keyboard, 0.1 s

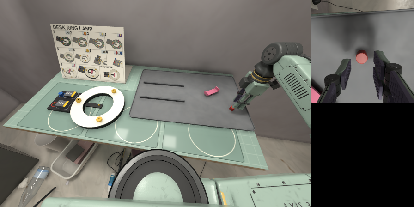R 398 444 356, 0 100 0, -20 0 -98, 34. Base. Head 3 52. Camera 509, 0 79 62, 100 0 0

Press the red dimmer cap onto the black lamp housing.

> f10
